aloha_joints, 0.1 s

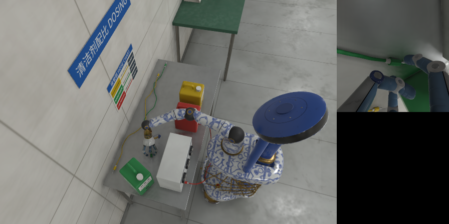R joints 20 89 78 53 -52 76 -84, 636 174 829, -17 47 -87, -29 82 50, 46, tips 0 29 102, 28 16 146, -28 16 147. Torso joints 535. Base. Camera 176 776 2559, 21 -48 -85, -95 -29 -8
[0.356, 1.550, 1.353, 0.933, -0.900, 1.321, -1.460, 0.32, 0.000, 0.029, 0.102, 0.028, 0.016, 0.146, -0.028, 0.016, 0.147, 0.535, 0.000, 0.000, 0.000]

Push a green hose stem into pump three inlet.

[0.338, 1.572, 1.343, 0.909, -0.903, 1.319, -1.490, 0.32, 0.000, 0.028, 0.103, 0.028, 0.016, 0.146, -0.028, 0.016, 0.146, 0.535, 0.000, 0.000, 0.000]
